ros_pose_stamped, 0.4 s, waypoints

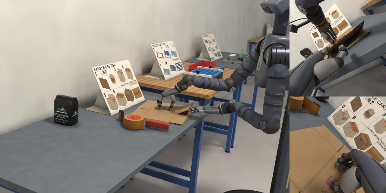R 626 -103 810, 10 1 -99, 99 13 11, 38, tips 15 21 124, 21 74 125, 4 74 125, -12 75 122, -27 77 109. L 394 -69 765, 43 -6 -90, -89 12 -43, 45, tips 73 -84 71, 27 -143 97, 4 -146 108, -18 -145 97, -38 -123 85. Base. Camera 373 1938 1446, 18 -95 -27, -98 -20 7
right_pose: {position: {x: 0.6256, y: -0.1030, z: 0.8096}, orientation: {x: 0.660, y: 0.750, z: 0.040, w: 0.034}}
right_gripper: {position: 0.0377}
right_thumb: {thumb_x: 0.0151, thumb_y: 0.0214, thumb_z: 0.1238}
right_index: {index_x: 0.0210, index_y: 0.0742, index_z: 0.1254}
right_middle: {middle_x: 0.0040, middle_y: 0.0739, middle_z: 0.1250}
right_ring: {ring_x: -0.0124, ring_y: 0.0749, ring_z: 0.1218}
right_little: {little_x: -0.0273, little_y: 0.0767, little_z: 0.1090}
left_pose: {position: {x: 0.3944, y: -0.0690, z: 0.7647}, orientation: {x: -0.643, y: 0.733, z: -0.168, w: 0.147}}
left_gripper: {position: 0.0453}
left_thumb: {thumb_x: 0.0728, thumb_y: -0.0842, thumb_z: 0.0715}
left_index: {index_x: 0.0265, index_y: -0.1433, index_z: 0.0970}
left_middle: {middle_x: 0.0041, middle_y: -0.1458, middle_z: 0.1078}
left_ring: {ring_x: -0.0177, ring_y: -0.1447, ring_z: 0.0973}
left_little: {little_x: -0.0385, little_y: -0.1231, little_z: 0.0847}
base: {forward: 0.0000, left: 0.0000, turn_left: 0.000}

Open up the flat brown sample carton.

right_pose: {position: {x: 0.6239, y: -0.1030, z: 0.8028}, orientation: {x: 0.661, y: 0.749, z: 0.041, w: 0.033}}
right_gripper: {position: 0.0456}
right_thumb: {thumb_x: 0.0180, thumb_y: 0.0133, thumb_z: 0.1247}
right_index: {index_x: 0.0210, index_y: 0.0744, index_z: 0.1254}
right_ring: {ring_x: -0.0125, ring_y: 0.0748, ring_z: 0.1217}
right_little: {little_x: -0.0272, little_y: 0.0765, little_z: 0.1090}
left_pose: {position: {x: 0.4207, y: -0.0726, z: 0.7848}, orientation: {x: -0.642, y: 0.733, z: -0.169, w: 0.149}}
left_thumb: {thumb_x: 0.0725, thumb_y: -0.0842, thumb_z: 0.0715}
left_index: {index_x: 0.0266, index_y: -0.1433, index_z: 0.0971}
left_middle: {middle_x: 0.0038, middle_y: -0.1455, middle_z: 0.1096}
left_ring: {ring_x: -0.0176, ring_y: -0.1447, ring_z: 0.0973}
left_little: {little_x: -0.0380, little_y: -0.1236, little_z: 0.0847}
base: {forward: -0.0002, left: 0.0000, turn_left: -0.001}
